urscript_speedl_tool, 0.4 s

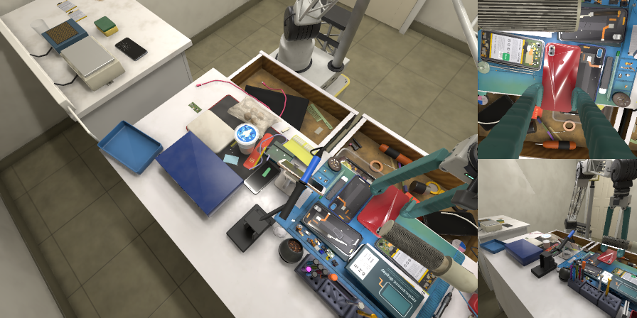R 406 640 185, 10 99 10, -70 0 71, 64. Camera 728, -4 90 44, 100 4 0

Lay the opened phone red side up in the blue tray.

speedl(in_tool([-0.044, 0.119, -0.152, 0.00, 0.00, 0.00]), a=5)
rq_move(182)
